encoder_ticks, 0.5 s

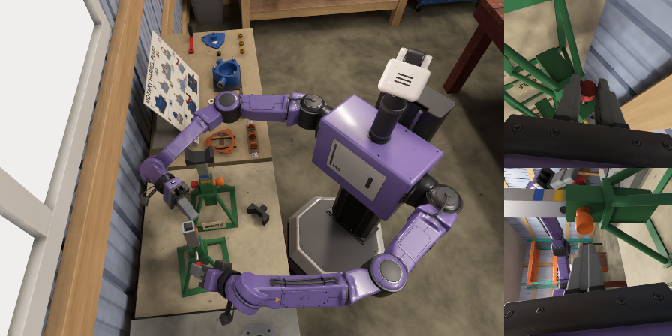R joints 93 52 80 61 149 97 -48, 603 -231 183, 0 99 -14, 24 -13 -96, 0. L joints 94 9 97 46 -39 -64 -88, 687 -83 187, 23 -78 -58, 61 -35 71, 23. Torso joints 604. Base. Camera 743 238 1114, -35 -43 -83, -75 66 -3
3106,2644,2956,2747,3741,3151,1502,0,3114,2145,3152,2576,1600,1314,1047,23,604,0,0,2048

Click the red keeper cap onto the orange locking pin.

3102,2618,2959,2731,3748,3138,1509,0,3119,2140,3141,2593,1591,1335,1060,0,604,0,0,2048
